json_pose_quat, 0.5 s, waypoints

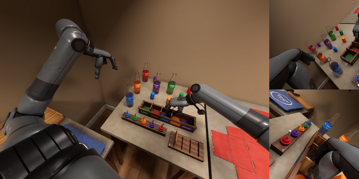R 582 116 70, -1 5 -100, -23 97 5, 16, tips 16 30 124, 25 63 124, 6 63 124, -13 40 66. L 400 456 327, 0 0 -100, -100 0 0, 96, tips 17 13 122, 29 -106 123, 6 -107 125, -13 -40 67. Base. Head 38 40. Camera 117 52 602, 60 47 -64, 61 -79 0
{"right": {"position": [0.582, 0.116, 0.070], "rotation": [0.003, 0.118, -0.993, -0.025], "gripper": 0.016, "thumb": [0.016, 0.030, 0.124], "index": [0.025, 0.063, 0.124], "middle": [0.006, 0.063, 0.124], "ring": [-0.013, 0.040, 0.066]}, "left": {"position": [0.400, 0.456, 0.327], "rotation": [0.000, 0.707, -0.707, 0.000], "gripper": 0.096, "thumb": [0.017, 0.013, 0.122], "index": [0.029, -0.106, 0.123], "middle": [0.006, -0.107, 0.125], "ring": [-0.013, -0.040, 0.067]}, "base": [0.000, 0.000, 0.000], "head": [0.660, 0.699]}

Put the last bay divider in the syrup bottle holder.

{"right": {"position": [0.577, 0.112, 0.108], "index": [0.025, 0.063, 0.125], "middle": [0.006, 0.062, 0.124], "ring": [-0.013, 0.040, 0.067]}}
